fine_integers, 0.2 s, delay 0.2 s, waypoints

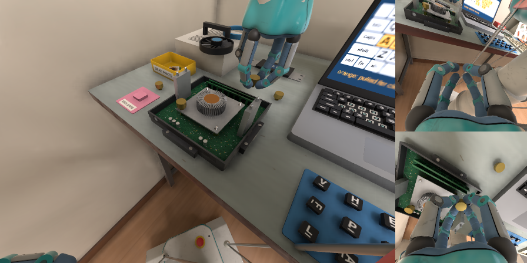R 336 -213 927, 0 0 -100, -96 -27 0, 13, tips 0 -14 123, 14 0 123, 0 13 123, -13 0 123. L 169 99 872, 19 -95 -26, -33 -31 89, 13, tips 0 14 123, 13 0 124, 0 -13 124, -13 0 123. Base. Head -21 50. Camera 148 -28 1068, 60 -23 -77, -36 -93 0
33634,-21267,92741,-25063,18929,83,1318,0,-1381,12274,1368,0,12303,0,1277,12273,-1276,0,12324,16940,9934,87201,18490,-1848,4109,1344,0,1354,12316,1350,0,12354,0,-1329,12368,-1335,0,12322,0,0,0,-3717,8730

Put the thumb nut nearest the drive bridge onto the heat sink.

33193,-19183,91726,-27043,15871,114,74,0,-292,11723,-345,0,11374,0,-318,11438,426,0,11392,16905,9909,87198,18471,-1869,4184,1320,0,1364,12316,1361,0,12352,0,-1343,12367,-1346,0,12320,0,0,1,-3716,8727
